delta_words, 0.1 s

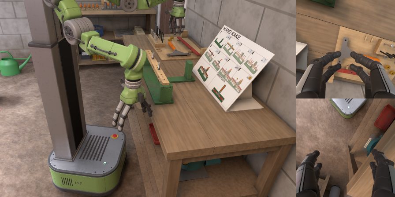R -37 564 738, 0 100 0, 75 0 66, 126, tips 18 -74 147, 18 74 147, -18 74 147, -18 -74 147. L 189 428 1458, 0 100 -1, -43 1 90, 22, tips 18 19 147, 18 -19 147, -18 -19 147, -18 19 147. Base. Camera 1399, 2 54 84, 100 -4 0

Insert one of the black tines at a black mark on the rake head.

L left 17 away 54 cw 20 open 1t500500500i500500500m500500500r500500500 B500500500
